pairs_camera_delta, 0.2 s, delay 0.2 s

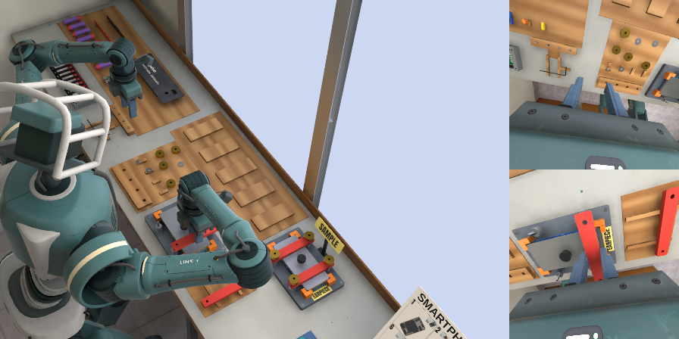R -157 174 1772, -5 65 76, 54 66 -52, 23. L -362 -177 1916, -4 64 77, 54 66 -52, 40. Base. Camera 1545, 5 -64 -77

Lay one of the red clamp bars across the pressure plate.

R: position x=-10 y=-5 z=+14 rotation rx=+0.4 ry=-0.1 rz=+0.1 grip=-5 | L: position x=+0 y=+1 z=+0 rotation rx=+0.1 ry=+0.0 rz=+0.1
